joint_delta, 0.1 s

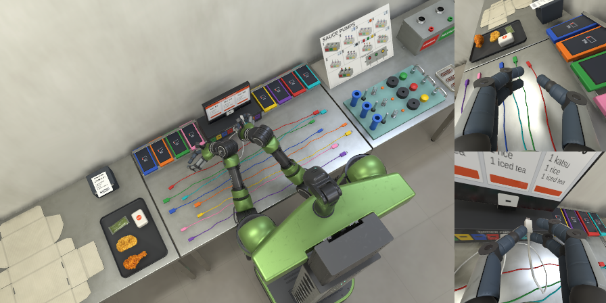R joints -24 23 112 4 -85 88, 682 -37 926, 82 -28 -50, -8 -92 39, 9, tips 0 -14 146, 12 18 146, -12 6 142. L joints -13 22 107 -37 -88 132, 619 289 888, 8 85 -51, 90 -28 -33, 20, tips 0 19 145, 12 -18 147, -12 -18 146. Torso joints 434. Base. Camera -217 350 2608, 42 -13 -90, -47 -88 -10

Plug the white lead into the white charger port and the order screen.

R490531438526532479491t500513495i500500500m500473480 L553519423459521573500t500500500i500500500m500500500
